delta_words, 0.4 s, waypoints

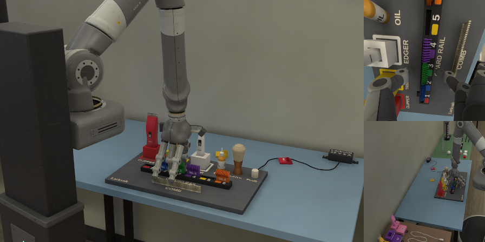R -11 674 1438, 3 100 4, -40 5 -91, 54, tips 0 -40 176, 30 124 158, 0 38 178, -30 124 157. Base. Camera 732, 0 33 94, 100 0 0

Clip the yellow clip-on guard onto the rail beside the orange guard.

R right 8 up 128 away 9 ccw 9 tipleft 1 open 1t500500500i500500500m500500500r500500499 B500500500
